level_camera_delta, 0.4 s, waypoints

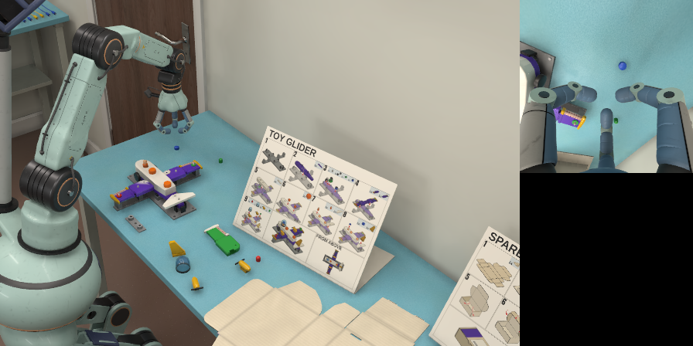R -266 1208 1949, 0 100 -2, 83 1 56, 28, tips 0 -23 133, 19 11 133, -18 11 133. Base. Camera 1300, 0 57 82, 100 0 0

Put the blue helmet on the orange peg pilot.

R496558539502525500499t500500500i500500500m500500500 B500500500
